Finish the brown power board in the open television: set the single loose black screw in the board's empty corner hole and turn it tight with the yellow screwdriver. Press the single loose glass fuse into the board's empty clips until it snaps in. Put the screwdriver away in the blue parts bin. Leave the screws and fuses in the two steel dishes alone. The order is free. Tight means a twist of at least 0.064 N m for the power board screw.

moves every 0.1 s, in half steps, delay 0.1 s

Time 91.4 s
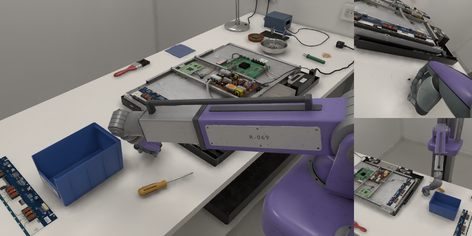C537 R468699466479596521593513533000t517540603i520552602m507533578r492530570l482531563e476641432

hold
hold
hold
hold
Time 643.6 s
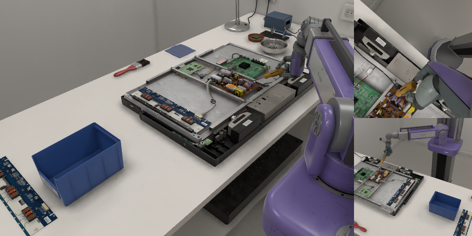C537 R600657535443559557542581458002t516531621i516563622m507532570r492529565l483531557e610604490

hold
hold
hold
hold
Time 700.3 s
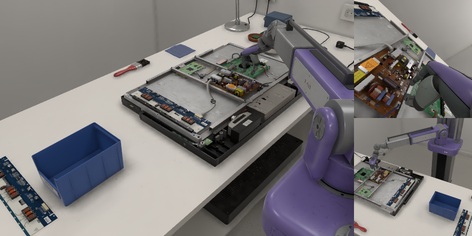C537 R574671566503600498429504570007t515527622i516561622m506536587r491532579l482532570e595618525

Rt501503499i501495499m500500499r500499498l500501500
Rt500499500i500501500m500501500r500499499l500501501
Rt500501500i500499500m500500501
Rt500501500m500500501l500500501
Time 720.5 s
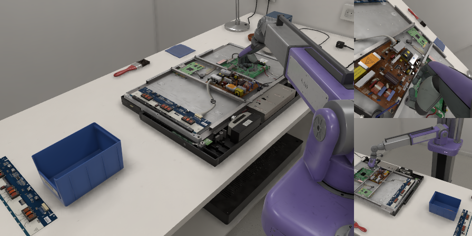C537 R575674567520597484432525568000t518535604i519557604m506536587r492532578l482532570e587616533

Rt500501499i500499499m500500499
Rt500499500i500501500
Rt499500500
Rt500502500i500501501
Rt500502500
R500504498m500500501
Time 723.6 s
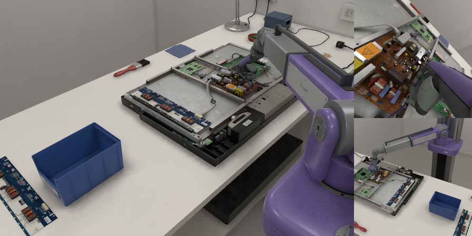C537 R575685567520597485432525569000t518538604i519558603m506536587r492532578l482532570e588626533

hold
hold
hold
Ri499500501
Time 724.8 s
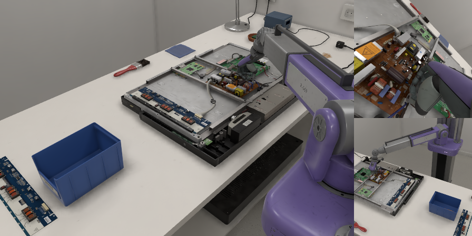C537 R575685567520597485432525569000t518538604i519558604m506536587r492532578l482532570e588626533

hold
hold
hold
hold
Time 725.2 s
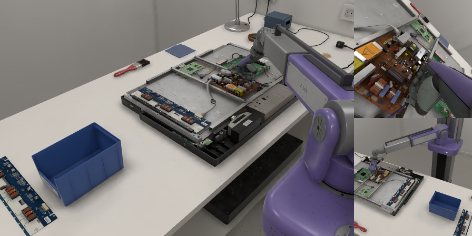C537 R575685567520597485432525569000t518538604i519558604m506536587r492532578l482532570e588626533

hold
hold
hold
hold
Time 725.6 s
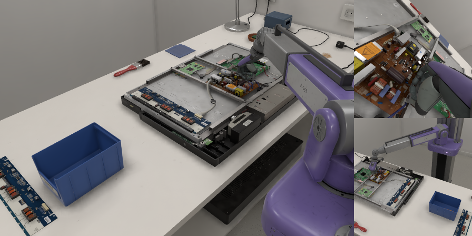C537 R575685567520597485432525569000t518538604i519558604m506536587r492532578l482532570e588626533

hold
hold
hold
hold
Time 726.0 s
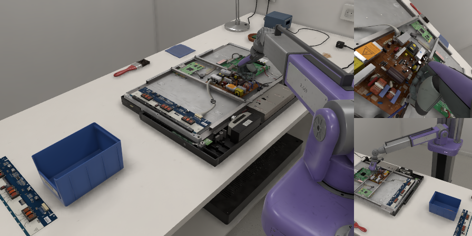C537 R575685567520597485432525569000t518538604i519558604m506536587r492532578l482532570e588626533

hold
hold
hold
hold
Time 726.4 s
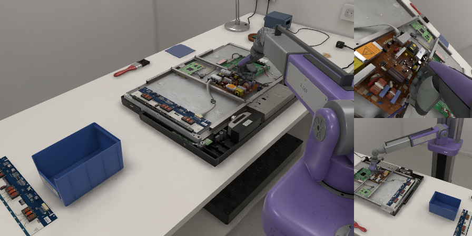C537 R575685567520597485432525569000t518538604i519558604m506536587r492532578l482532570e588626533

hold
hold
hold
hold
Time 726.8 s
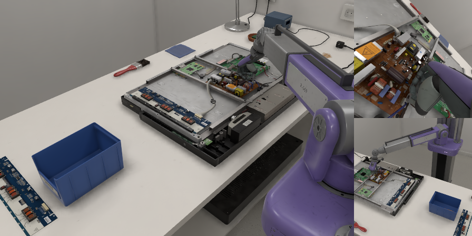C537 R575685567520597485432525569000t518538604i519558604m506536587r492532578l482532570e588626533

hold
hold
hold
hold
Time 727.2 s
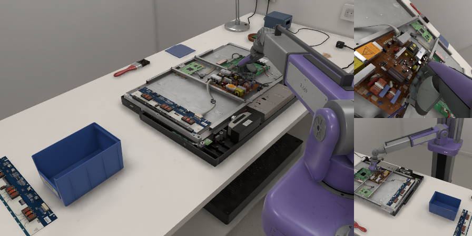C537 R575685567520597485432525569000t518538604i519558604m506536587r492532578l482532570e588626533

hold
R500500498
hold
R502500498
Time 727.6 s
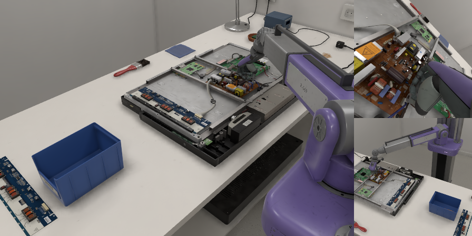C537 R575685567520597485432524569000t518538604i519558604m506536587r492532578l482532570e588626533

Ri500500499
R502502498
hold
Rm500500499
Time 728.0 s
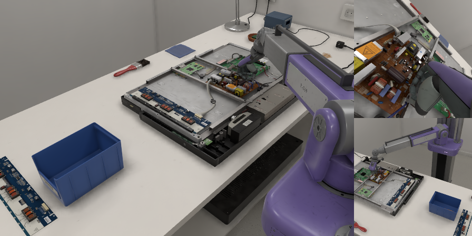C537 R575685566520597485432524569000t518538604i519558603m506536587r492532578l482532570e588626532

hold
hold
hold
Ri500500501
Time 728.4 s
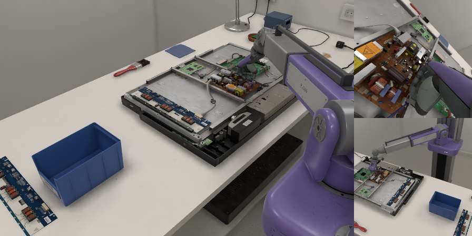C537 R575685566520597485432524569000t518538604i519558603m506536586r492532578l482532570e588626532

hold
hold
R501500496
Rm499500501
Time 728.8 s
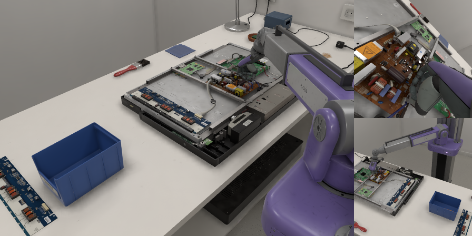C537 R576685566520597485432524569000t518538604i519558604m506536586r492532578l482532570e588626532

hold
R503500497
hold
hold
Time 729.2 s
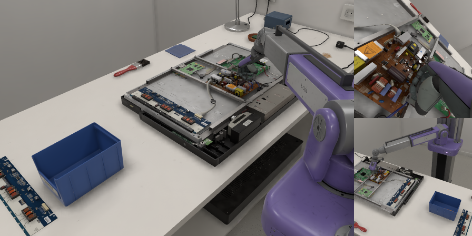C537 R576685566520597485432524569000t518538604i519558604m506536587r492532578l482532570e588626532

R501500496
Rm501500499
R502500498i500500499
hold
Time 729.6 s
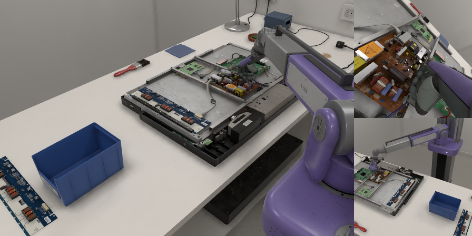C537 R576685566520597485432524569000t517538604i519558604m506536587r492532578l482532570e588626532

hold
hold
Rt500498501i500500501
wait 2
R502500498503500497500
R500500498507498492500
R500500498509496492500
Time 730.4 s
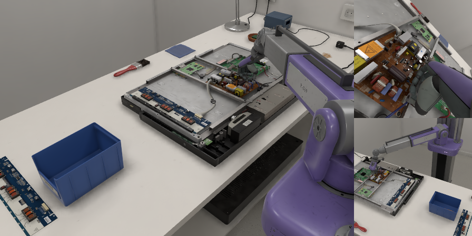C537 R576685566522597488432524569000t518538604i519558604m507536586r492532578l482532570e587626531

R500500498507496492500
hold
R500502498502500498500
Ri499501500
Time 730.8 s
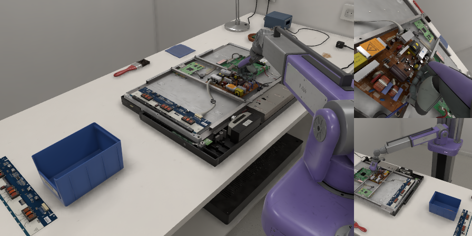C537 R576685566526596491432524569000t518538604i519557604m507536586r492532578l482532570e586626529

hold
hold
Rt500498500
hold
Ri499502500
Rt500498501
R502504500
Ri499502501
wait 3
Rm499500501
Rt500498500
Ri499503502
hold
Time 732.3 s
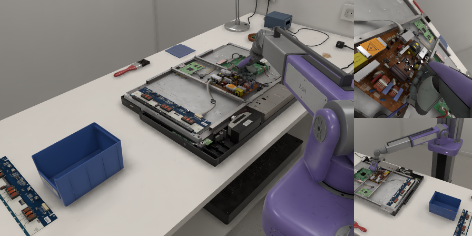C537 R576685566525596492431524569000t517538602i519558603m506536587r492532578l482532570e586626529

hold
R500502500500502500500
R500502500500504500500t500498500m500500499
R500502500500506498500
R500502500500510498500t500499500
R502502498500512500500t501499499
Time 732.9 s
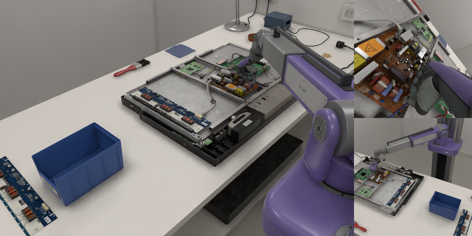C537 R576685566525596491435524572000t517538602i519558603m506536586r492532578l482532570e585626529

R502502498500512500500i499504502
R502504498
hold
R500506498
